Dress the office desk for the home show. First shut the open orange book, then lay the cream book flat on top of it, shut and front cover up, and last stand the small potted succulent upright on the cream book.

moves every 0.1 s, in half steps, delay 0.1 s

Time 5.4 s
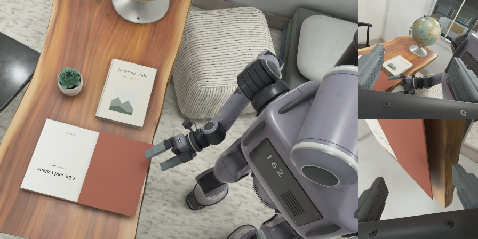C566 R528829346420550467556582487094e616789420 L561718274464507593592484536094e625769211

R483506506
R470510510
R461512513
R456510513
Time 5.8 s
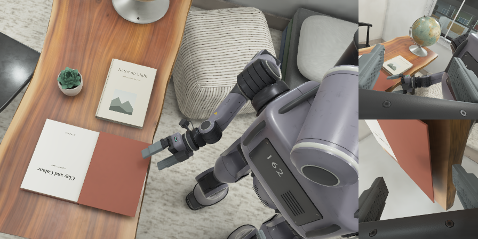C566 R523830348420550467556582487094e611791421 L561718274464507593592484536094e625769211

R460506510
R469502507
R479500505
R490488503
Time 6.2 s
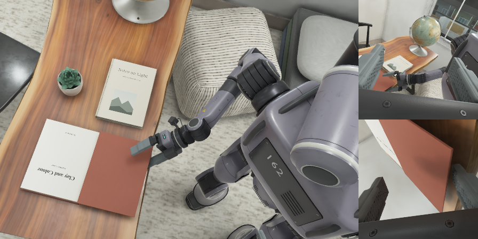C566 R516831350420550467556582487094e604792423 L561718274464507593592484536094e625769211

R495472502500500500460
R495452502499500497460
R490434503500500496460
R479422505498500495500
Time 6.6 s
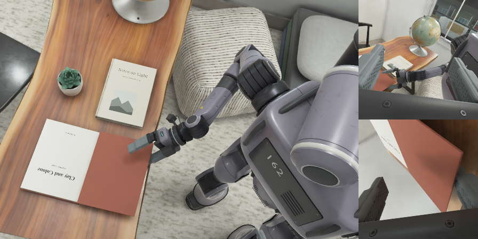C566 R514824350421551467557581487094e599789427 L561718274464507593592484536094e625769211

R469418507497500492500
R453422512497502486475
R439428513495500479500
R423446517494500472500
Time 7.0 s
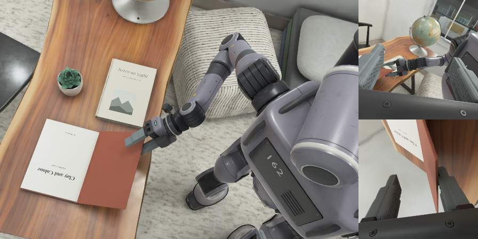C566 R506807352425557466564575485054e579783434 L561718274464507593592484536094e625769211

R410466521492500467500
R403476522491500462500
R404484520491500462500
R407492519490500464500
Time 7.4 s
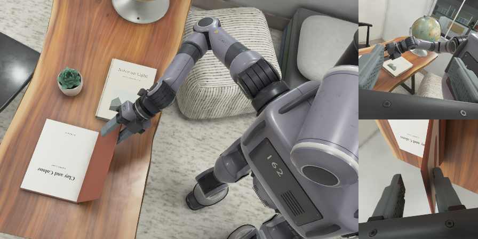C566 R487799357441572463581556482042e556768436 L561718274464507593592484536094e625769211

R409500518492500467540e430460477
R410516516493500469540e438498456
R413534509494500472540
R422558502492500476540
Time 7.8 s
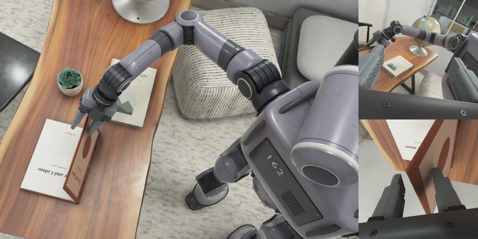C566 R467801361460582459591534479042e542766427 L561718274464507593592484536094e625769211

R431574501494500478540
R443586503495500479534
R453584505495498479500
R468564511497498481500
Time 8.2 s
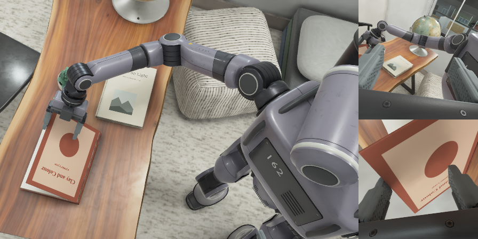C566 R452816363473585454596518477094e532772411 L561718274464507593592484536094e625769211

R481532521499500487460
R502504539506502496460
R520488559513504505460
R540496580523508513500
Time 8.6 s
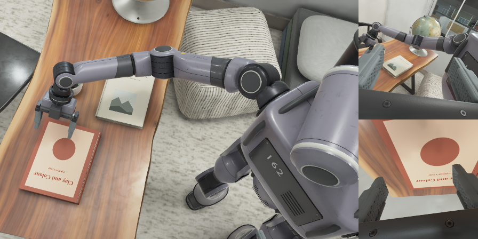C566 R449821369479587455597511477082e532771411 L561718273464507593592484536094e625769211

R555514590528508517460
R561522592531508521460e566434612
R560520594532508523472e545382599
R563520591532508521500e520334570
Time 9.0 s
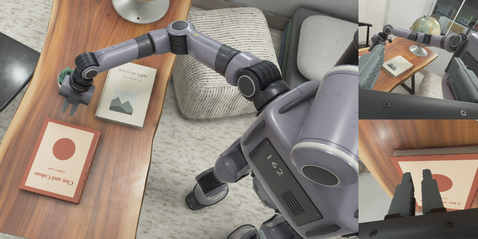C566 R460823389464590477592530475000e545756434 L561718274464507593592484536094e625769211

R561520586531508521500e492332525
R559520581528506517500e486368497
R556516578524506516500e498418495
R551512573522508515500e511462504
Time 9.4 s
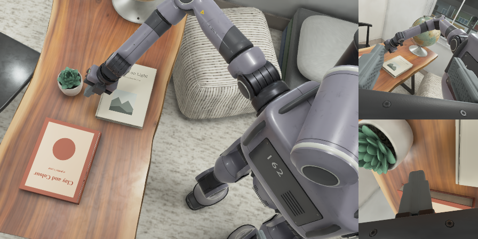C566 R474828407451587499586548480000e544728437 L561718274464507593592484536094e625769211

R539510558518506514500e512482507
R527508541513504510500
R513504522
R502500507504502501500
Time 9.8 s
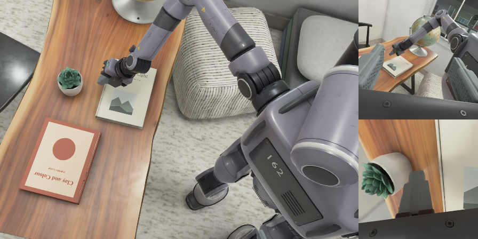C566 R482830418444582511581557483000e545726438 L561718274464507593592484536094e625769211

hold
hold
R496510500
R492522503
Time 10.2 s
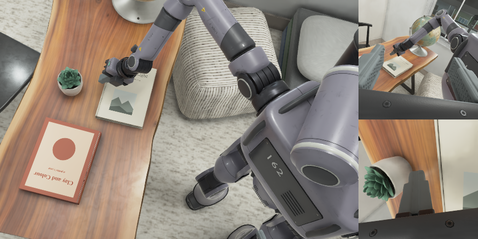C566 R481830418444582512580557484000e545727438 L561718274464507593592484536094e625769211

R485536505
R480546507
R482550508
R490544505
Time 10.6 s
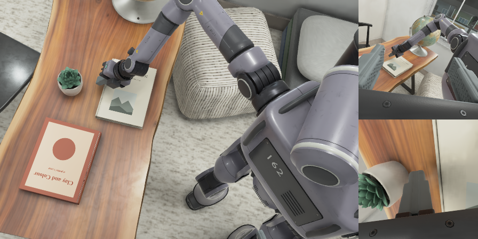C566 R478838420444582512580557483000e545738438 L561718274464507593592484536094e625769211

R517524496
R545508490
R561500487
R568502486
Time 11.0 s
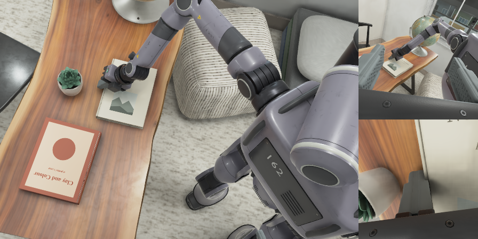C566 R482842419443581512580558484000e545738439 L561718274464507593592484536094e625769211

R570506486
R565506489
R565506487
R563506488
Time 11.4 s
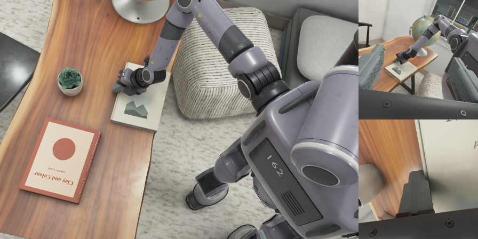C566 R496842416443581512580558484000e545734438 L561718274464507593592484536094e625769211

R550506492
R534502494500500500500
R519486497500500504500
R511468500502500511500
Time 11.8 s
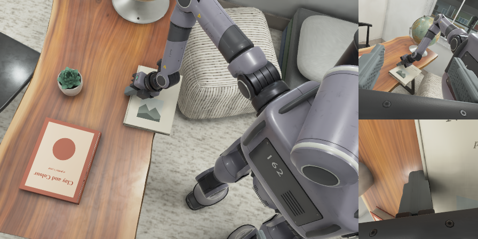C566 R505842414443581512579559484000e545732438 L561718274464507593592484536094e625769211

R525464497502498522500
R549474491503496531500
R566486485501492535500
R577492483501492537510
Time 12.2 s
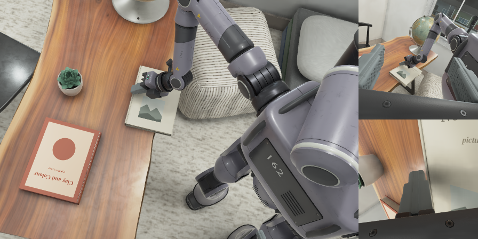C566 R513835413429569512568572487000e546735439 L561718274464507593592484536094e625769211

R585496481500492539506
R592496480500490539511
R595494481503490537500
R598492480503490537521
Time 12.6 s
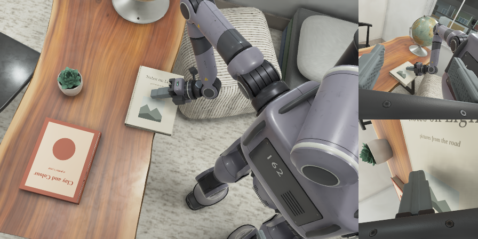C566 R531834408412547506546588491002e554754441 L561718274464507593592484536094e625769211

R603492478503490537500
R599494478503490536540e586582495
R573514483502494527527e586562495
R544536491502496516523e576546493
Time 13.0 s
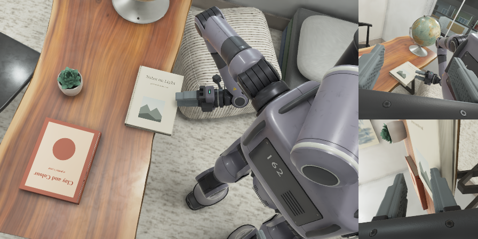C566 R552833404403522500522597495048e572771440 L561718274464507593592484536094e625769211

R517544496501498509500e554532493
R503538499e536518495
R497522501e518506498
R499508502501500498500
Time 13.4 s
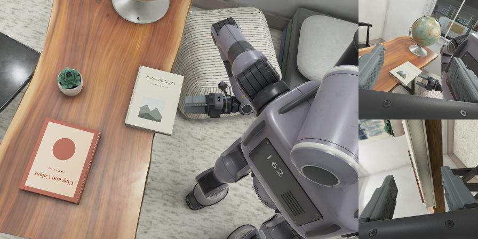C566 R555841403401516499516599496065e581776439 L561718274464507593592484536094e625769211

hold
hold
R490500503
R479502505e496492505
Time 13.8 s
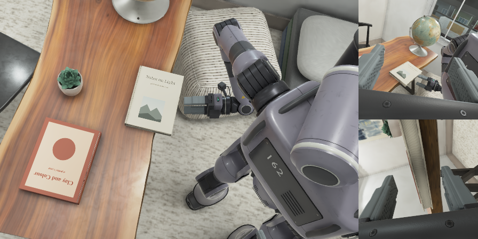C566 R555841404401517499517598496065e580776439 L561718274464507593592484536094e625769211

R463502507e495488507
R451504509500498500500e486486508
R444504510
R444504510500498500493
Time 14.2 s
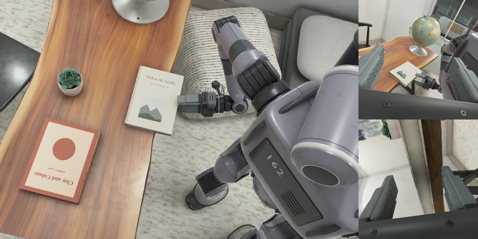C566 R547842405401517499517598496065e577773440 L561718274464507593592484536094e625769211

R455494510
R469484507500500500487
R486478503
R497478501
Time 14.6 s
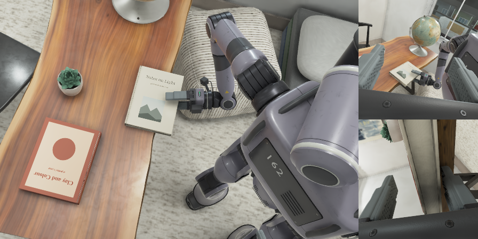C566 R538840407401517498517598496053e573770442 L561718274464507593592484536094e625769211

R500486500
hold
R500498500
R500498500500500500460
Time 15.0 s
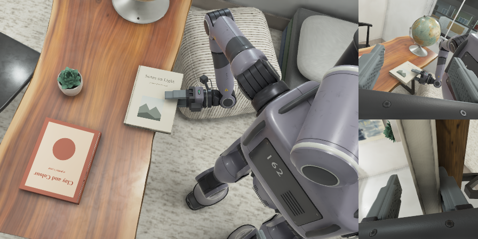C566 R538838407401517498517598496052e572769442 L561718274464507593592484536094e625769211

R500498500500500500460
R500500500500500500473
hold
R500492500
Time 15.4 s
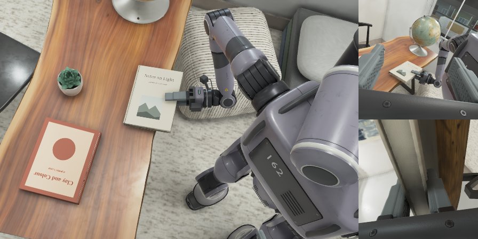C566 R538838407401517498517599496027e572769442 L561718274464507593592484536094e625769211

R497478501500500496500
R496456500500500496500
R496436500499500497500
R484432492499500497500
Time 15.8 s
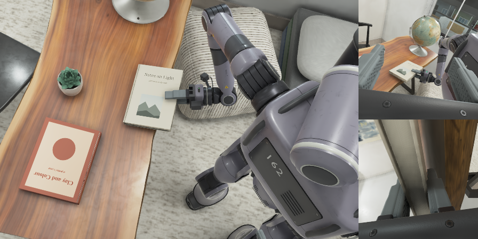C566 R538832407402522498522598496027e566760444 L561718274464507593592484536094e625769211

R464444477499500497500
R441462458499500497500
R424478442498500499500
R415488432497500501500
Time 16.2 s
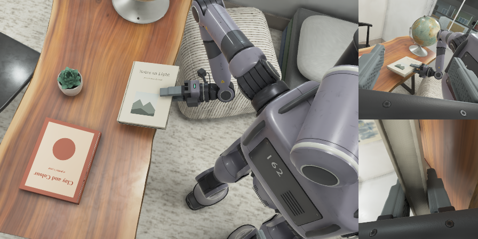C566 R528822401404527499527596495027e558753443 L561718274464507593592484536094e625769211

R413490432500500500500
R414490430500500500500
R414488430500500500500
R413490432498502499500
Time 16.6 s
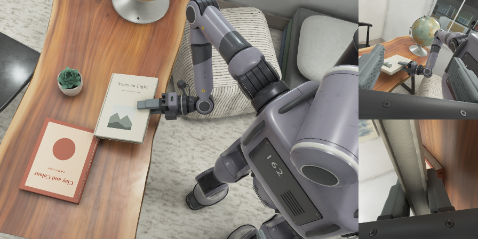C566 R509821386404530499530595494027e556759440 L561718274464507593592484536094e625769211

R411490431
R412490429499500502500e489558463
R412488429500500500500e481558456
R414488430498500499500e480560447
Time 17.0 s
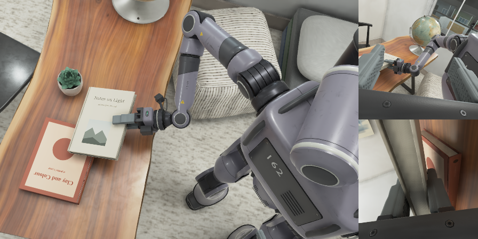C566 R490820372405532500532595494027e553770433 L561718274464507593592484536094e625769211

R414490430498500499500e476558441
R412488429498500499500e470552433
R414488428500500500500e467546425
R424488436499500502500e469536430
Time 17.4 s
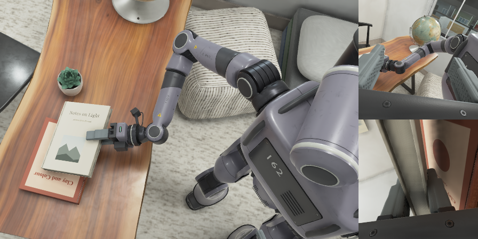C566 R471818357406535500535593492027e547781419 L561718274464507593592484536094e625769211

R444492452499500502500e475524443
R466494472e484512464
R488494487499500502500
R500496496
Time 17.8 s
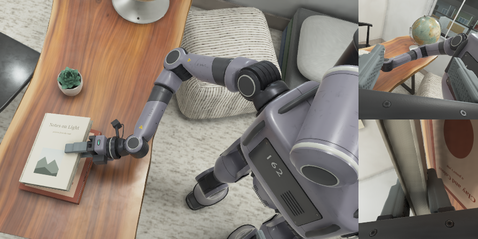C566 R460817349407536500536593492027e543784411 L561718274464507593592484536094e625769211

hold
R500496500500500504500
R500496500
R501496498500500504500
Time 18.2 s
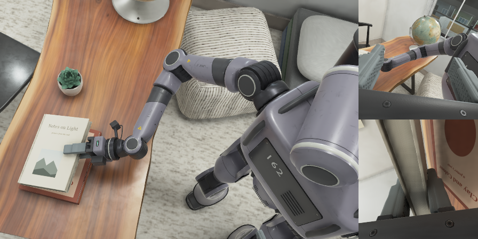C566 R461817348407536500536593492027e543784411 L561718274464507593592484536094e625769211

R501496498
hold
R502500501
R502504501
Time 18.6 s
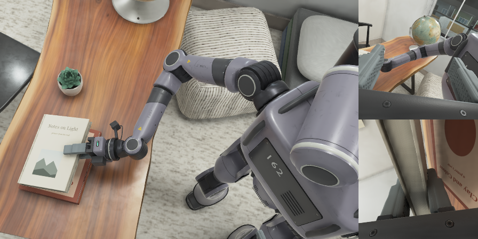C566 R461818348407536500535593492027e543784411 L561718274464507593592484536094e625769211

R504512500501498503500
R505520498
R508524497500498500500
R505516498
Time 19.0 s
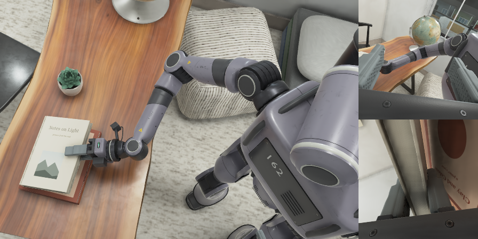C566 R461822348407536499536593492027e544786411 L561718274464507593592484536094e625769211

R503510499500500500540
hold
hold
hold
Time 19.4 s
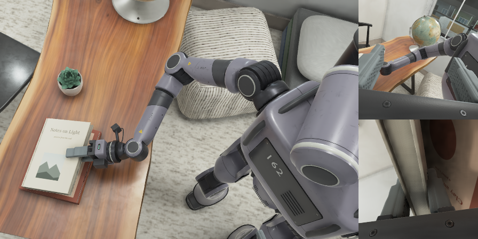C566 R462824348407537499537593492036e544786410 L561718274464507593592484536094e625769211

hold
hold
R502504501500500494500
R502508501498500484500
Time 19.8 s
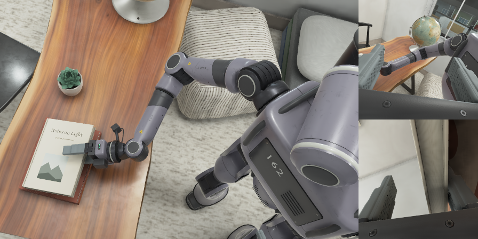C566 R462824348407538499538592492068e544786410 L561718274464507593592484536094e625769211

R502510501493500474500
R503516499492500467500
R507518498491500462500
R514516497491500462500
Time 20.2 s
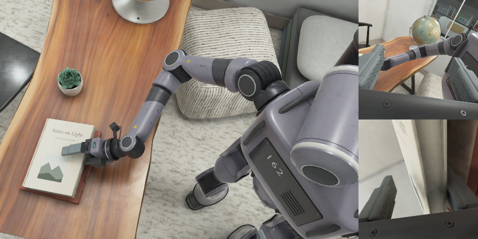C566 R463827347418558496557581487068e542783411 L561718274464507593592484536094e625769211

R521514495491500462500
R531512493492500465500
R535500492493500469503
R535484492494500476500
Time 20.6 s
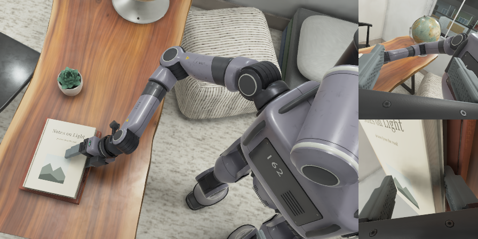C566 R469830346436576492576563483068e540780412 L561718274464507593592484536094e625769211

R529464496499500487526
R522448504503498493500
R510448519508492497500
R501468535516482498500
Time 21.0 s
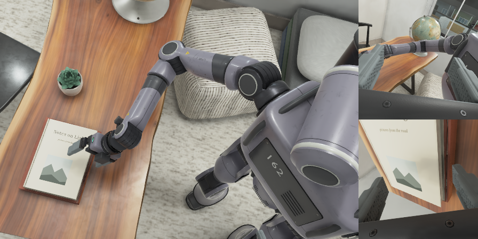C566 R473820347441580492581558486094e538775416 L561718274464507593592484536094e625769211

R497486551524476499500
R495496558526472499500
R494498560527472498500
R494498560527472498500
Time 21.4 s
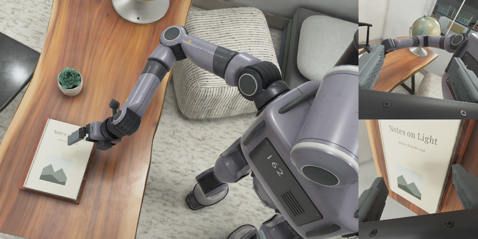C566 R472818359443582496581557513094e538766424 L561718274464507593592484536094e625769211

R494496560527472498500
R494498560527472498500
R494498560527472498500
R494498560527472498500
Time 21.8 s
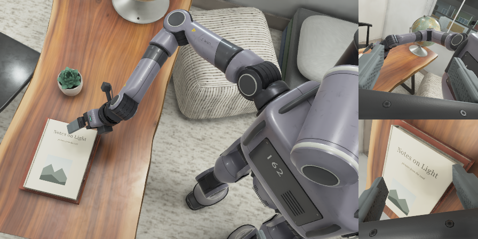C566 R471817372445584500577550541094e540756430 L561718274464507593592484536094e625769211

R492496559527474498500
R492496559526474499500
R494496560526472499500
R494496560527472498500
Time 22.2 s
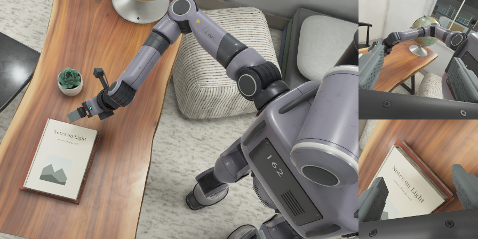C566 R470816385446584506566539564094e542747435 L561718274464507593592484536094e625769211

R494496560527472498500
R494496560527472498500
R494496560527472498500
R492496559527472498500
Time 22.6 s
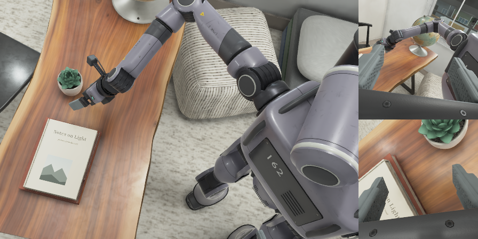C566 R468816398446583511551523583094e544738437 L561718274464507593592484536094e625769211

R492496559527472498500
R494496560529472498500
R494496554524476499500
R495498539518482498500
